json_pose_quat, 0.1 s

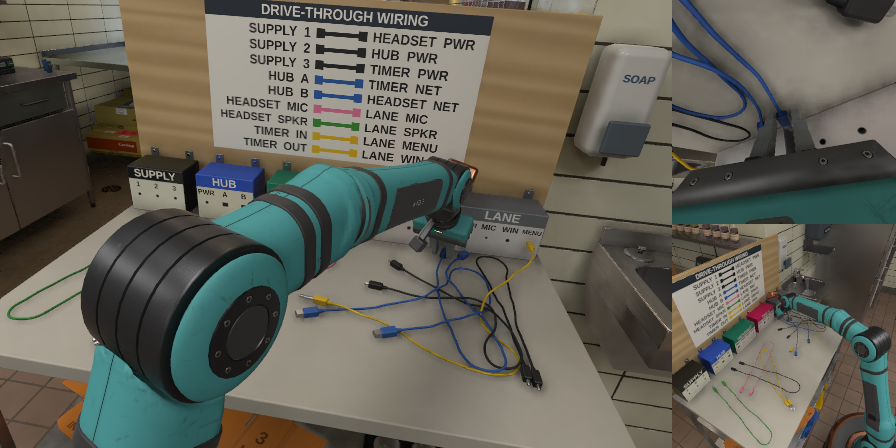R 748 -587 21, 40 -30 -87, 60 80 0, 22. Base. Camera -28 -227 490, 88 -14 -46, -12 -99 6
{"arm": {"position": [0.748, -0.587, 0.021], "rotation": [0.245, 0.303, 0.917, -0.083], "gripper": 0.022}, "base": [0.000, 0.000, 0.000]}

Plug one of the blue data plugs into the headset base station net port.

{"arm": {"position": [0.750, -0.589, 0.019]}}
